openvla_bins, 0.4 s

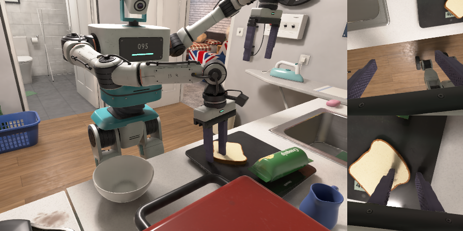R 133 121 709, 9 92 38, -80 29 -53, 45. L 323 -227 869, -6 91 41, -80 20 -56, 128. Camera 438, 6 -91 -41

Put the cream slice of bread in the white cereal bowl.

100 137 108 152 128 127 90 128 128 128 128 128 128 255
